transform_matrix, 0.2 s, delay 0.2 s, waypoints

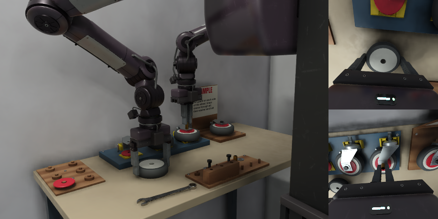R 508 -41 934, 0 0 -100, 17 -99 0, 10. L 339 178 859, 0 1 -100, 16 -99 -1, 96. Base. Camera -447 506 1202, 88 -42 -20, -44 -90 -3
right matrix: 0.986 0.170 -0.002 0.508 0.170 -0.985 0.004 -0.041 -0.001 -0.004 -1.000 0.934; gripper: 0.010
left matrix: 0.987 0.163 0.001 0.339 0.163 -0.987 0.006 0.178 0.002 -0.005 -1.000 0.859; gripper: 0.096
base: 0.000 0.000 0.000

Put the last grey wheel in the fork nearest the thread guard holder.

right matrix: 0.986 0.170 0.000 0.509 0.170 -0.985 0.004 -0.041 0.001 -0.004 -1.000 0.935; gripper: 0.000
left matrix: 0.985 0.170 0.002 0.340 0.170 -0.985 -0.002 0.178 0.001 0.003 -1.000 0.864; gripper: 0.090
